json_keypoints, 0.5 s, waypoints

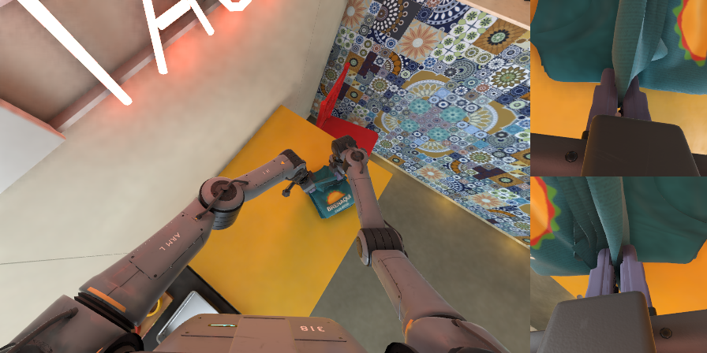R 506 -325 877, -22 -23 -95, 85 43 -31, 10. L 443 -196 875, -9 -47 -88, -85 -43 31, 9. Base. Camera 212 1 1725, 31 1 -95, 3 -100 0
{"right": {"points": [532.6, -296.9, 990.9, 493.2, -331.3, 881.9, 518.3, -318.6, 872.8]}, "left": {"points": [453.8, -139.8, 980.6, 431.4, -202.0, 879.4, 455.5, -189.7, 870.5]}, "base": [0.0, 0.0, 0.000]}

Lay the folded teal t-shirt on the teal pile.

{"right": {"points": [530.1, -299.0, 995.5, 490.4, -333.4, 884.8, 533.5, -311.6, 873.7]}, "left": {"points": [452.4, -139.3, 984.9, 420.4, -206.3, 884.5, 479.9, -176.0, 868.8]}, "base": [-0.1, 0.0, 0.000]}
